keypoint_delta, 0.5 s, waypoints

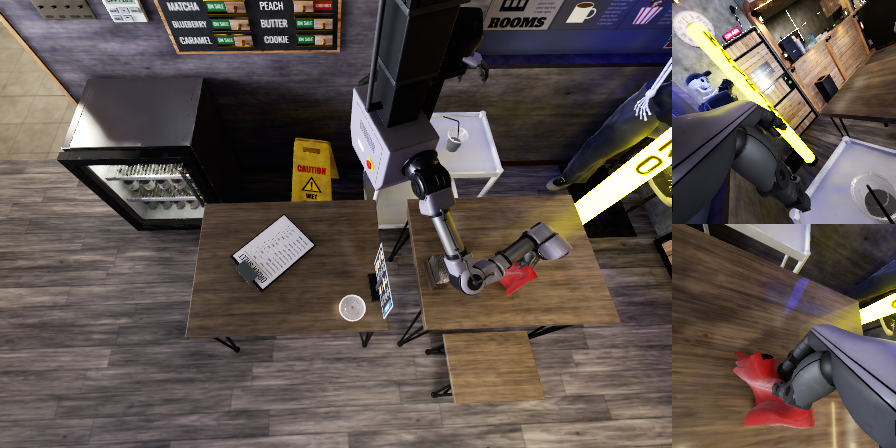R 752 1299 478, -16 92 -37, 36 40 84, 0, tips 15 34 124, 21 49 125, 5 49 126, -11 48 122, -28 48 110. L 634 1116 1291, 34 93 -16, -85 37 38, 94, tips 15 8 124, 25 -101 125, 5 -102 126, -16 -101 122, -39 -98 105. Base. Camera 2200, 1 90 45, 100 -2 0

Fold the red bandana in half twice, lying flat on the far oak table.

R523548555500501501500500501t503529488i499483492m500491495r500499499l500500500 L500500500505498499497502502t500499500i500500500m500500499r500500500l500499499 B500500500
